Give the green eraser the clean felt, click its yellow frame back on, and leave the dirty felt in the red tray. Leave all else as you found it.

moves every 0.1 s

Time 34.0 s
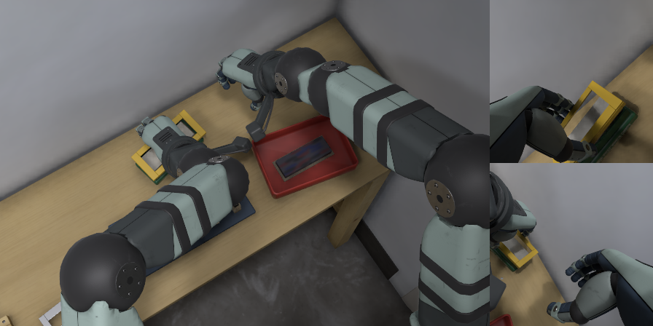C570 R494738365500600500428500569044t512511604i517567605m503567605r489568602e550653299 L462763355490598515564518425050t511493605i517430608m503432606r489431603e457681283

hold
R499499499 L499499499
L498499499
hold
R499499498
hold
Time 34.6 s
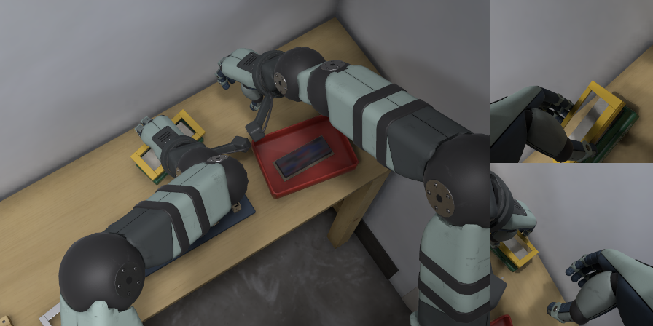C570 R494738365500600500428500569044t512511604i517567605m503567605r489568602e550653300 L461763355490598515564518425050t511493605i517430608m503432606r489431603e456681283

hold
L499505499500499499500t502459489r500504499
L498510500500498499500
L498510500
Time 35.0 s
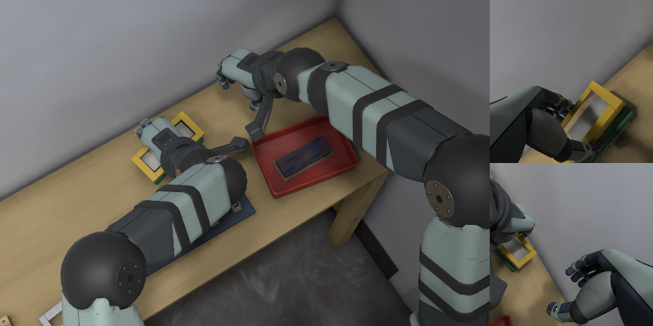C570 R494738365500600500428500569044t512511604i517567605m503567605r489568602e550653299 L461765355490599514565517426050t511493605i517430608m503432606r489432602e456683283

L499506500
L500503502
L500501505e499510505
L500501506497500501500e499512505
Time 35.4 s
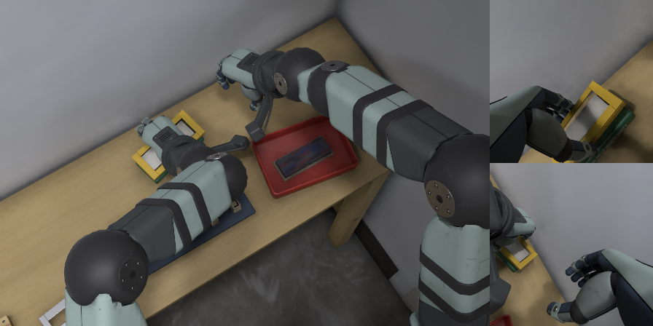C570 R494738365500600500428500569044t512511604i517567605m503567605r489568602e550653299 L461767357490599514565517426050t511493605i517430608m503432606r489432602e457685284

L499501504494500500500e500512505
L499501502491500496500
L498501501490500493500
L498500501490500493500
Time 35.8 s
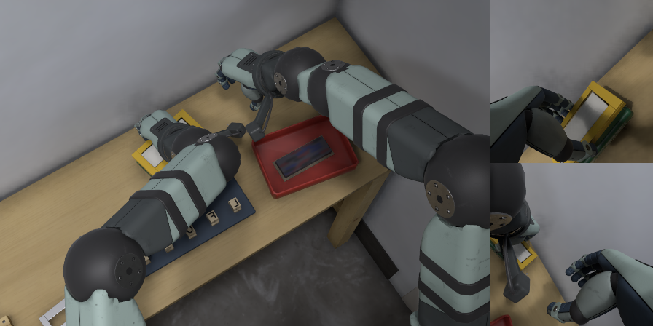C570 R494738365500600500428500569044t512511604i517567605m503567605r489568602e550653299 L461768358496600501566503425050t511493605i517430608m503432606r489432602e456689286

L499500500491500495500
L500500497494500498500
L500500494
L499501494502500501500
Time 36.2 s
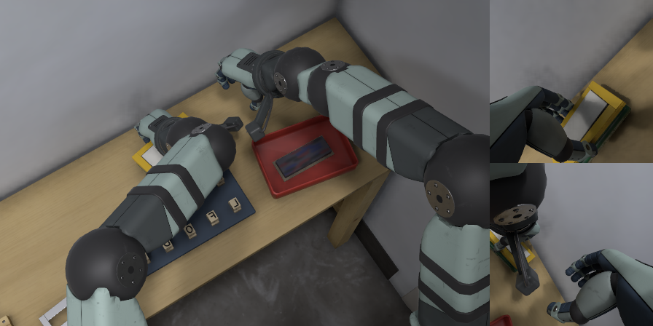C570 R494738365500600500428500569044t512511604i517567605m503567605r489568602e550653299 L461769357499600494566496425050t511493605i517430608m503432606r489432602e456689286

L499502495505500502500
L500503497505500502500
L500503498505500501500
L500503498
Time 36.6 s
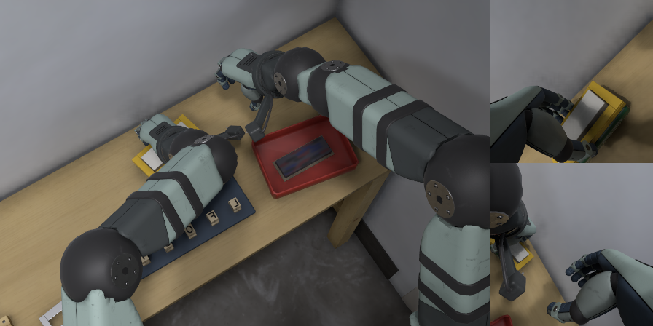C570 R494738365500600500428500569044t512511604i517567605m503567605r489568602e550653299 L461770357496600501566503425050t511493605i517430608m503432606r489432602e455689286

hold
hold
L499505499
L499510499
L500512499
